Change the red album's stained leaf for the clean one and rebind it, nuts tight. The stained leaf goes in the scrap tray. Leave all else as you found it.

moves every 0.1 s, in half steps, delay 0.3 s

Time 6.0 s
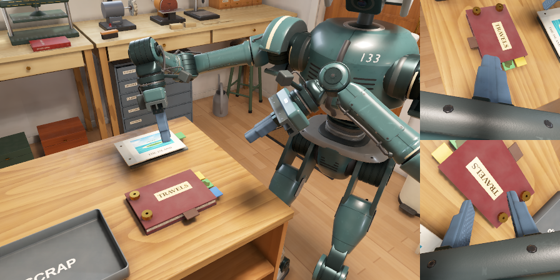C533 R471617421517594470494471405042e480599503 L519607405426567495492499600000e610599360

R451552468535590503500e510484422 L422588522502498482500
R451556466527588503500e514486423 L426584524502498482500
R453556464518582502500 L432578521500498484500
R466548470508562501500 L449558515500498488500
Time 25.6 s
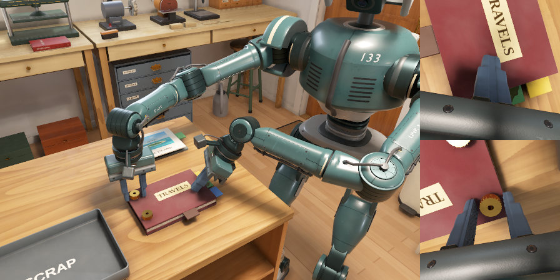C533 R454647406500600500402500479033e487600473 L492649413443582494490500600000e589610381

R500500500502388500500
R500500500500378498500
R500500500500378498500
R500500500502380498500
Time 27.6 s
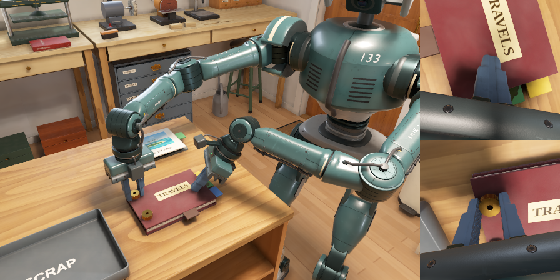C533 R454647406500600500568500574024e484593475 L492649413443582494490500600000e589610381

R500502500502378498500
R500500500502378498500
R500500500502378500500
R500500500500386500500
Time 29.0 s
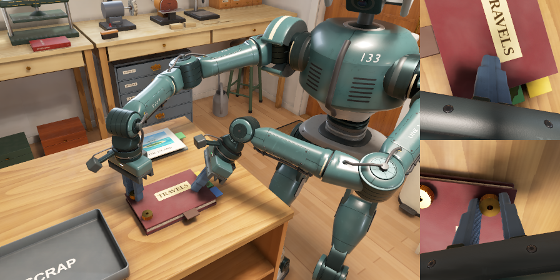C533 R454647406500600500423500564024e484591475 L492649413443582494490500600000e589610381

R500500500500622502500
R498500498500622502500
R498502500500622500500
R498502500500620500500
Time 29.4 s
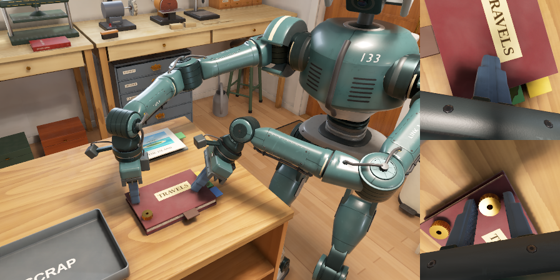C533 R454647406500600500498500600034e484593474 L492649413443582494490500600000e589610381

R500500500500622500500
R500500500500620502500
R500502500500620502500
R498500500498622502500
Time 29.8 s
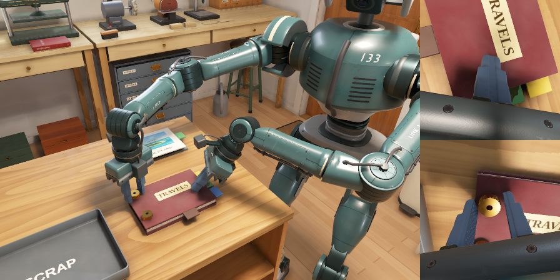C533 R454647406500600500576500565034e485594474 L492649413443582494490500600000e589610381

R500500498498622500500
R498502500500620500500
R500502500500620500500
R500500500500622500500
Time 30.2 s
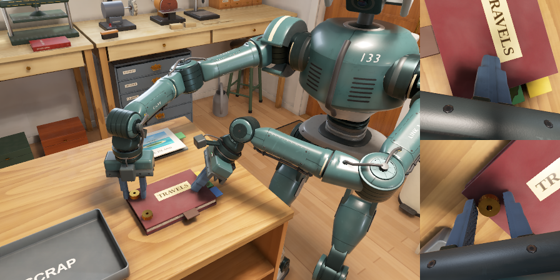C533 R454647406500600500598500482034e485595474 L492649413443582494490500600000e589610381

R498500500500620500500
R498502498500620502500e505514495
R500502500500622502500
R502502500500622500500
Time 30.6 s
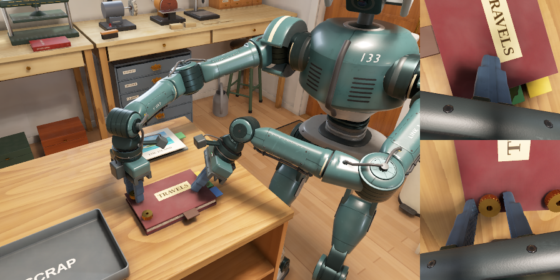C533 R454647406500600500549500413034e485596474 L492649413443582494490500600000e589610381

R500500500500622500500
R498500498500620500500
R500500500500620500500
R500502500500622500500
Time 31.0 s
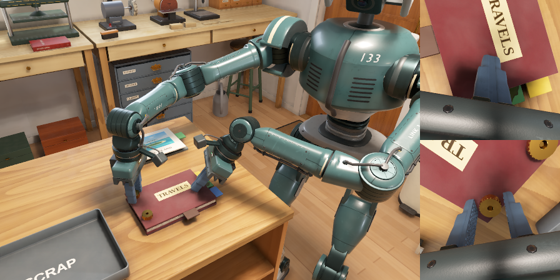C533 R454647406500600500463500407034e486598474 L492649413443582494490500600000e589610381

R500502500500622502500
R498500498500606500479
R498500500500522500500
R500502500500434500500
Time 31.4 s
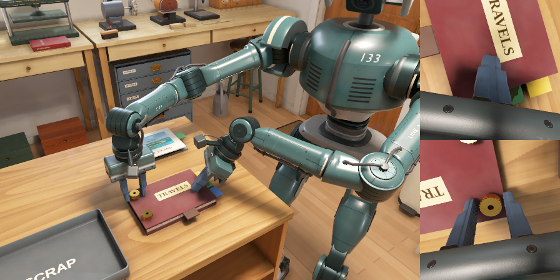C533 R454647406500600500405500469034e486600473 L492649413443582494490500600000e589610381

R500502500500388500500
R500502500500378498500
R500502500502376498500
R500502500502378500500
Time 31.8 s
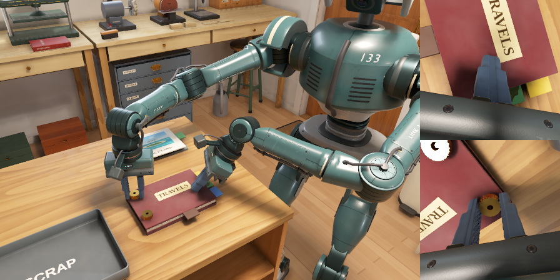C533 R454647406500600500405500468024e486599473 L492649413443582494490500600000e589610381

R500502500500378500500
R500502500500380498500
R500502500502380498500
R500502500500380500500
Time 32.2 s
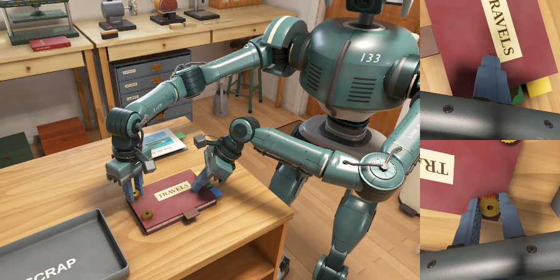C533 R454647406500600500466500406023e485597474 L492649413443582494490500600000e589610381

R500502500500378500500
R500502500502378500500
R500502500502380498500
R500502500502380498500
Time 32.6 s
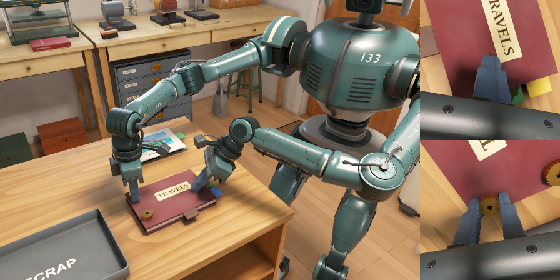C533 R454647406500600500550500414023e485596474 L492649414443582494490500600000e589610381

R500502498500380500500
R500502498500378498500
R500502500500378498500
R500502500500376500500
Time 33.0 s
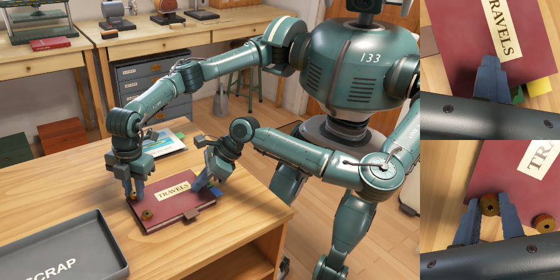C533 R454647406500600500599500484023e485594474 L492649414443582494490500600000e589610381

R500502500500378500500
R500502500502380498500
R500502500502378498500
R500502500500378498500
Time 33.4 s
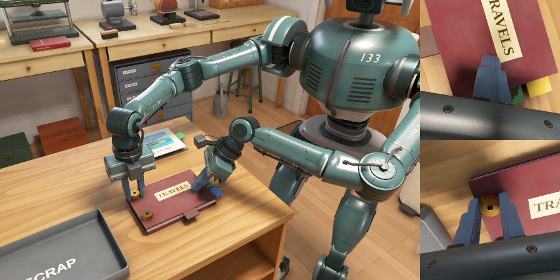C533 R454647406499600500567501574023e484593475 L492649414443582494490500600000e589610381

R500502500500378498500
R500502500502380500500
R500502500502380500500
R500500500500386498500
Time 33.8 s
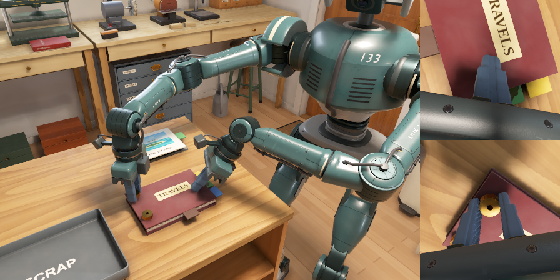C533 R454647406500600499496501600023e484592475 L492649414443582494490500600000e589610381

R500498500500426498500
R500496500
R500492500
R500490500
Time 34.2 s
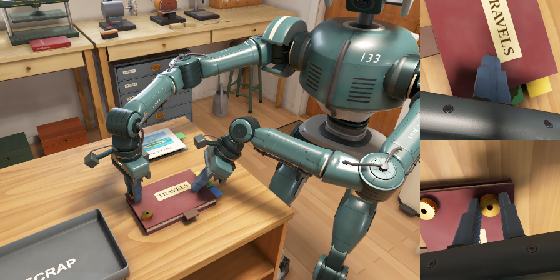C533 R454647406500600499424500565023e484591475 L492649414443582494490500600000e589610381

R500492500500500500500
hold
hold
hold
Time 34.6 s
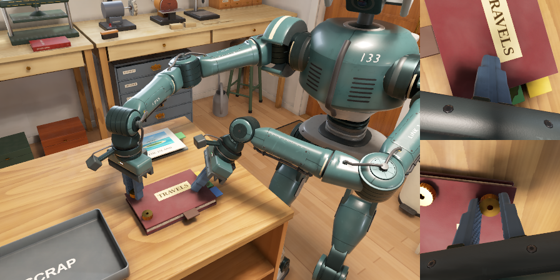C533 R454645406500600500421500561023e484590475 L492649414443582494490500600000e589610381

hold
R498488502500506500500
R495476505500518500500
R492480515500550500500
R487492526500584500500e493508523
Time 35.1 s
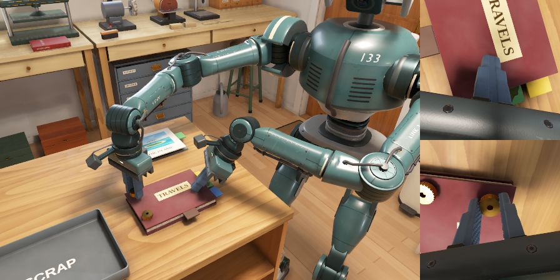C533 R454644406500600500422500563023e483590475 L492649414443582494490500600000e589610381

R484500532500600500500
R484502532500604500500
R486502530500604500500
R486502532500604500500
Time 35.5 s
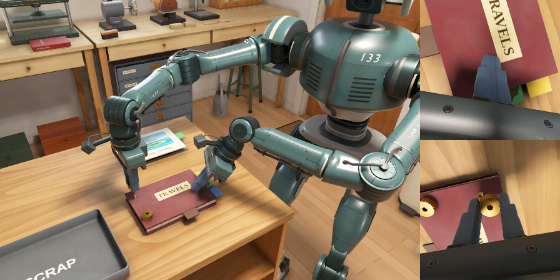C533 R451641411500600500463500593023e482590479 L492649414443582494490500600000e589610381

R484500532500606500500
R484500532500606500500
R484502532500604500500
R486506530500602500500
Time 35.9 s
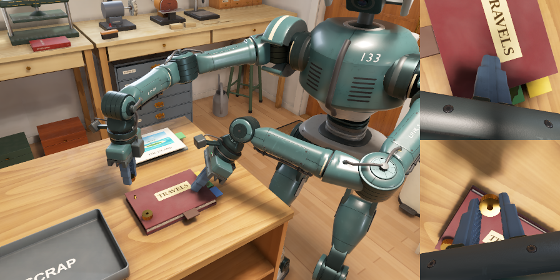C533 R448642418500600500538500593023e481591485 L492649414443582494490500600000e589610381

R487518526500588500500
R490534519500568500500
R494548513502538500500
R499552504
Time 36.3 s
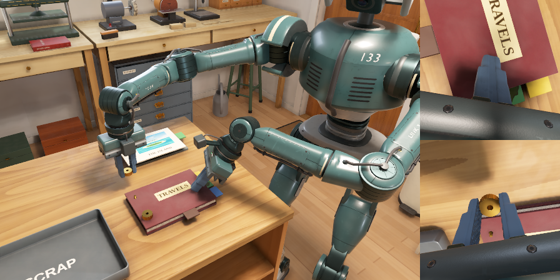C533 R445643424500600500589500545023e480592491 L492649414443582494490500600000e589610381

R500544500
R500530498498500502517
R500516500
R500506500500500500500
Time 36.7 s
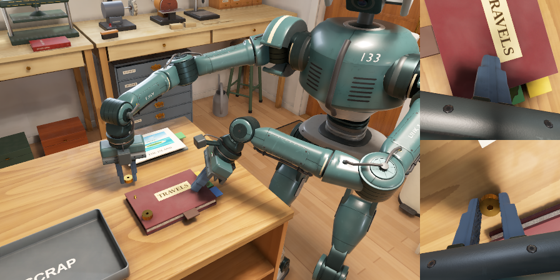C533 R445653425500600501596499530023e480596491 L492649414443582494490500600000e589610381

hold
hold
hold
R498480500500524500500
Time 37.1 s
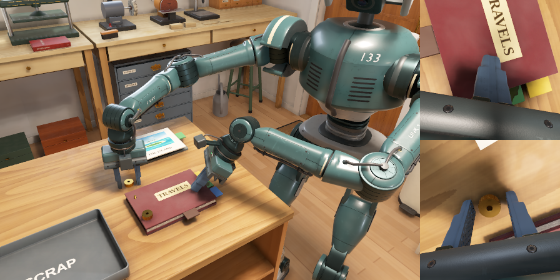C533 R445655425500600500596500529040e481597491 L492649414443582494490500600000e589610381

R498460498500554500500
R501442494500584500500
R506438487500602500500
R514454472500612502500
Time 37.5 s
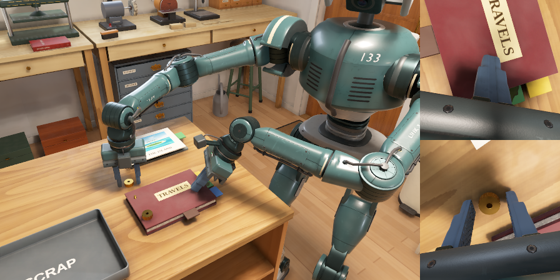C533 R445650425500600500599500511040e480596491 L492649414443582494490500600000e589610381

R522480455500614502500
R529496444500616500500
R530500440500616500500
R530502440500616500500
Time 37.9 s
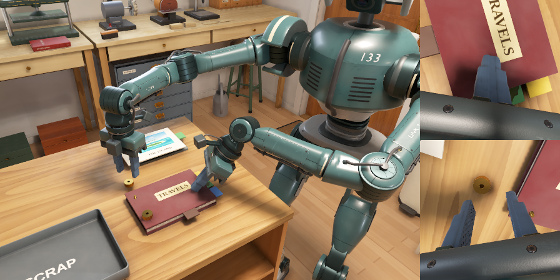C533 R448641420500600500578500438040e481593487 L492649414443582494490500600000e589610381

R532502439500616502500
R532502439500616502500
R532502439498616502500
R530502440498616500500
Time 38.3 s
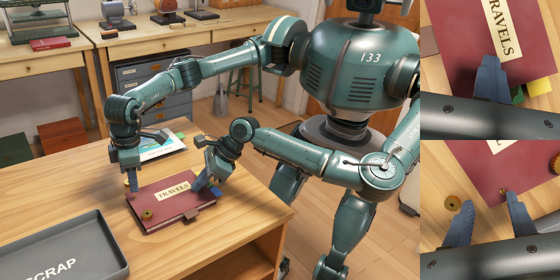C533 R454641407500600500506500400040e484594475 L492649414443582494490500600000e589610381

R531502441500614500500
R527502448500598500500
R521502459500576500500
R509502479500544500500
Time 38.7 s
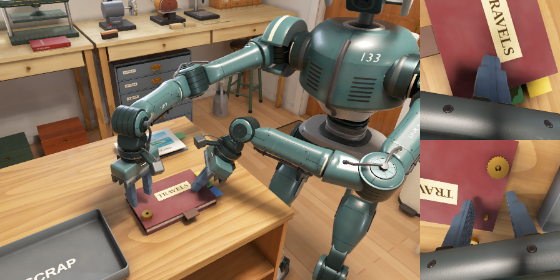C533 R462641393500600500423500436040e490594463 L492649414443582494490500600000e589610381

R503502492
hold
hold
R500514502500500500495
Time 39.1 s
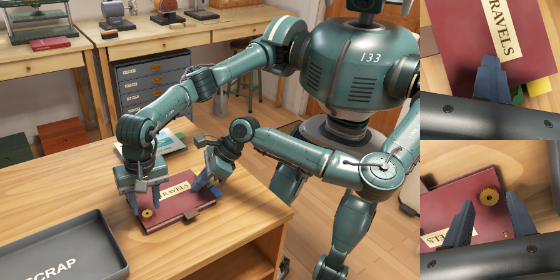C533 R464642389500600500409501459040e494593457 L492649414443582494490500600000e589610381

R501528504
R501536504
R500530500
R500518500
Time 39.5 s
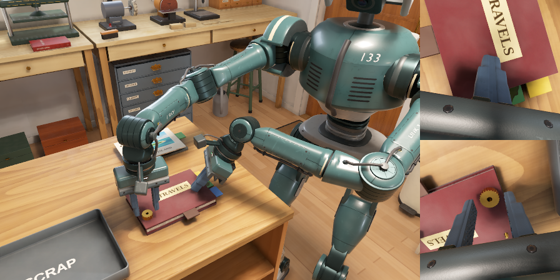C533 R464644389500600500409500459035e494595458 L492649414443582494490500600000e589610381

R500508500
hold
R498500500500500500478
hold
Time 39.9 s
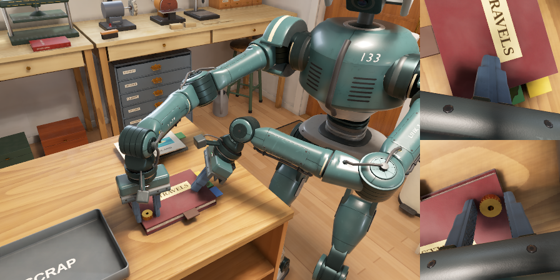C533 R465648389500600500409500459035e494596458 L492649414443582494490500600000e589610381

hold
hold
hold
hold
hold
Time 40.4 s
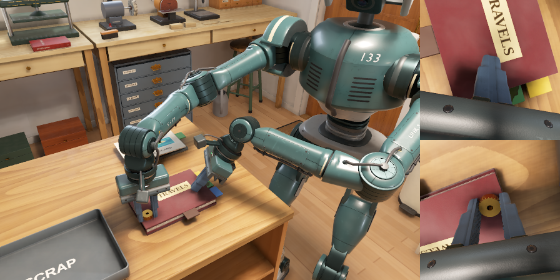C533 R464648389500600500409500459024e494596458 L492649414443582494490500600000e589610381

hold
R500500500500452500500
R500500500500402500500
R500500500500380500500
R500500500500380500500
R500500500500382498500
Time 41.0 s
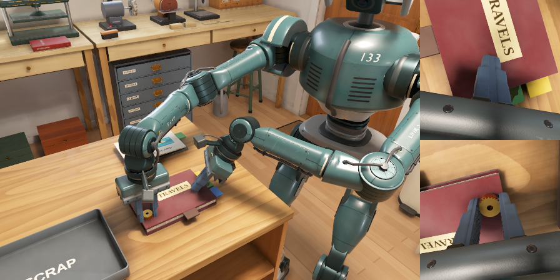C533 R464648389500600500428500431024e494596458 L492649414443582494490500600000e589610381

R500500500500380498500
R500500500502378500500
R500500500502380500500
R500502502502382500500
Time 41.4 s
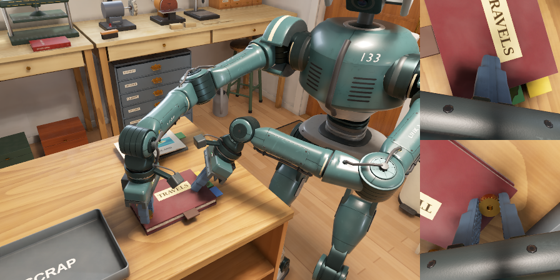C533 R464648389500600500517500401024e494595458 L492649414443582494490500600000e589610381

R500502502500380500500
R500502502502380500500
R500502502502380500500
R500502502502380500500
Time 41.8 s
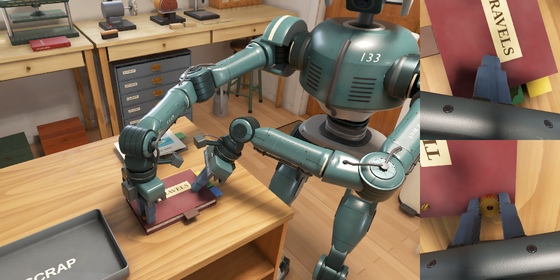C533 R464648389500600499586500450024e493594459 L492649414443582494490500600000e589610381

R500502502502380500500
R500502502502380500500
R500502502502380500500
R498502502502378498500e502502500
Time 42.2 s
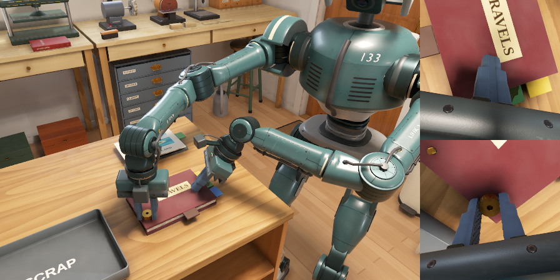C533 R464648389500600499597500523023e493592459 L492649414443582494490500600000e589610381

R498502502502378498500
R498502502502380500500
R498502502502382500500
R498502500502380500500
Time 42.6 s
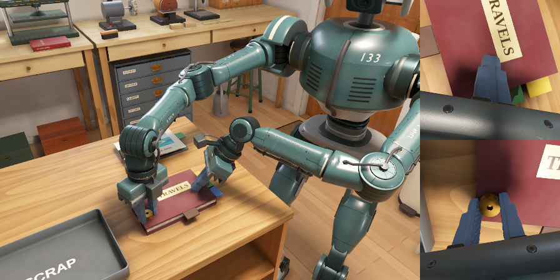C533 R465648389500600499544501590023e493592459 L492649414443582494490500600000e589610381

R498502500502380500500
R498502500502380500500
R498502500502388500500
R498502500502428500500
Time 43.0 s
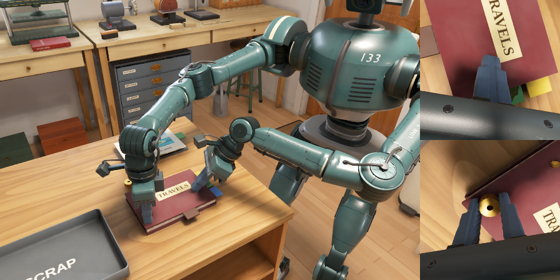C533 R465648389500600499460501592023e492591459 L492649414443582494490500600000e589610381

hold
hold
R498502500500500502500
hold
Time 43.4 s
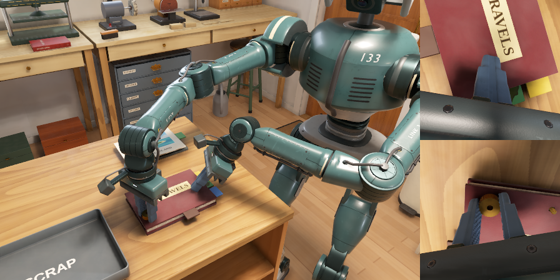C533 R464648389500600500419500558023e493591459 L492649414443582494490500600000e589610381

hold
R500502500500548500510
R500502500500598500500
R500500500500620502500
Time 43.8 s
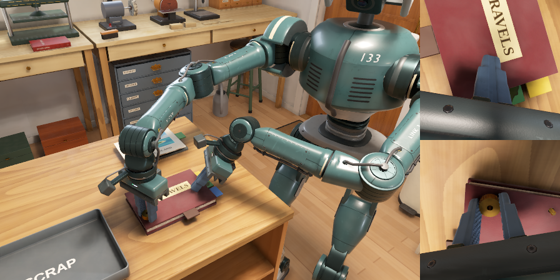C533 R464648389500600500419500558023e492591459 L492649414443582494490500600000e589610381

R500500498500622502500
R498500498500620502500
R500502498500620500500
R500500500498622500500
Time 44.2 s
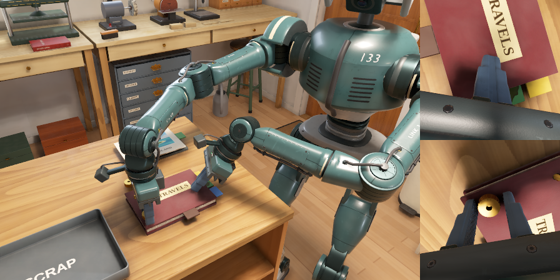C533 R464648389500600500483500599033e492591459 L492649414443582494490500600000e589610381

R500500500498622500500
R498500500500622500500e504512499
R500502498500622500500
R500504500500622502500
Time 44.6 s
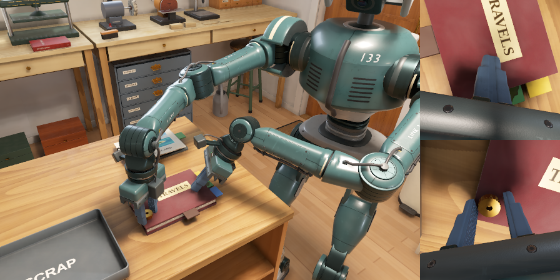C533 R464648389500600500565500576033e492592459 L492649414443582494490500600000e589610381

R498500500500622502500
R498500500500620500500
R500500500500622500500
R500502500500622500500
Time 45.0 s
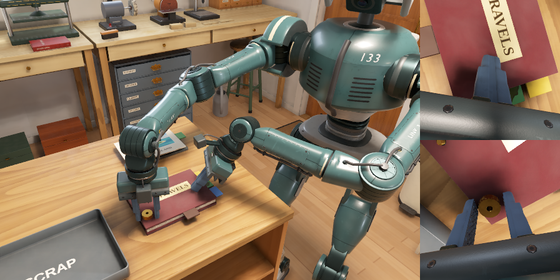C533 R464648389500600500600500497033e493594459 L492649414443582494490500600000e589610381

R500502498500620500500
R500502500500622502500
R500502500500622502500
R498500500500620500500
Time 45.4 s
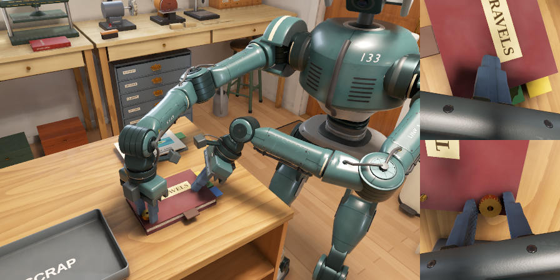C533 R464648389500600500562500421033e494594458 L492649414443582494490500600000e589610381

R500500498498620500500
R500500500500622500500
R500502500500622500500
R500500498500620502500
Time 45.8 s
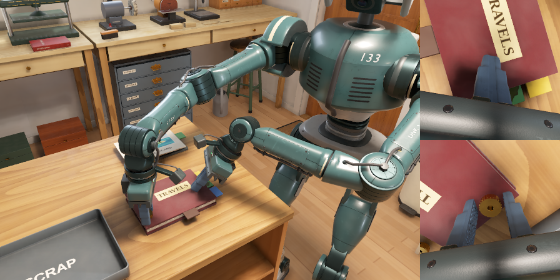C533 R464648389500600500479500402033e494595458 L492649414443582494490500600000e589610381

R500502498500620502500
R500500500500622500500
R498502500500606500480
R500502500500522500500
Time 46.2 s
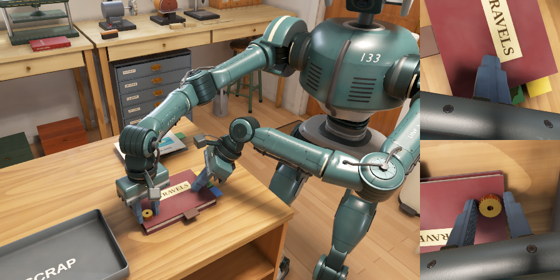C533 R464648389500600500411500454033e494596458 L492649414443582494490500600000e589610381

R500500500500434500500
R500500500500388498500
R500500500500380498500
R500500500500378500500
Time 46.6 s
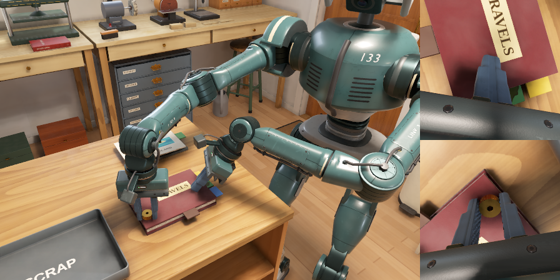C533 R464648389500600500403500474024e494596458 L492649414443582494490500600000e589610381

R500500500502378500500
R500500500502378500500
R500500500502380500500
R500500500502378500500
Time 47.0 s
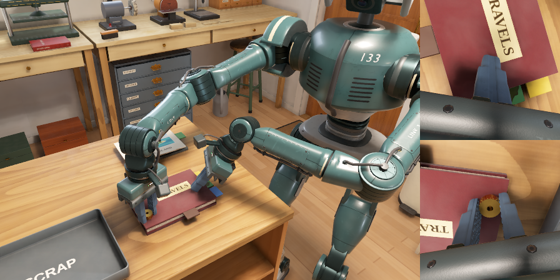C533 R464648389500600500459500409024e493595459 L492649414443582494490500600000e589610381

R500500500502378498500e504502497
R500500500502378498500
R500500500502380500500
R500500500500380500500
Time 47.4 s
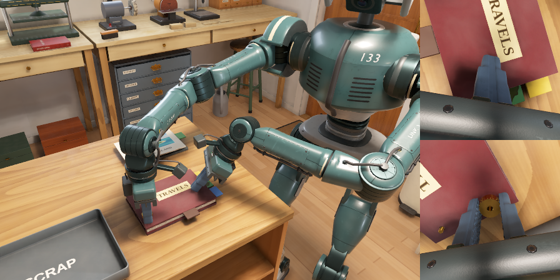C533 R464648389500600500545500411024e493594459 L492649414443582494490500600000e589610381

R500500500500378500500
R500500500502378500500
R500500500502380500500
R500500500500378500500
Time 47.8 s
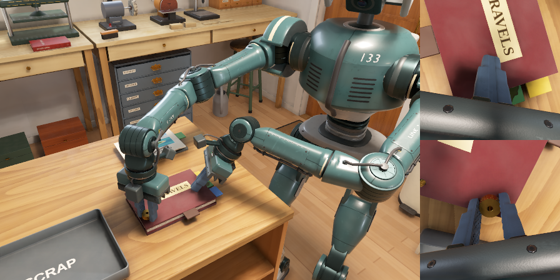C533 R464648389500600500597500477024e493594459 L492649414443582494490500600000e589610381

R500500500500378498500
R500500500502380498500
R500500500502378500500
R500500500502378500500
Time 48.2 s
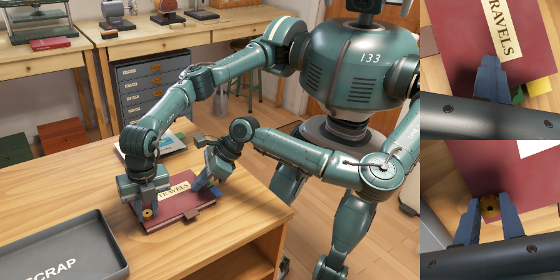C533 R464648389500600500580500560024e493593459 L492649414443582494490500600000e589610381

R500500500502378498500
R500500500502380498500
R500500500502380500500
R500500502502378500500
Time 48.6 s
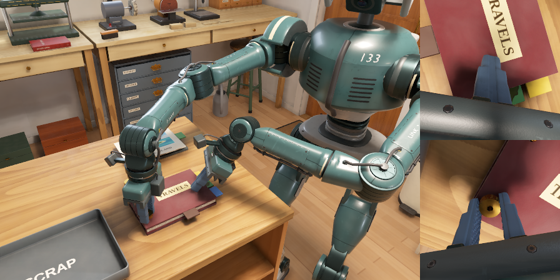C533 R464648389500600500503500600024e492592459 L492649414443582494490500600000e589610381

R500500502502386500500
R500502502502428500500
R500502502502472500500
hold
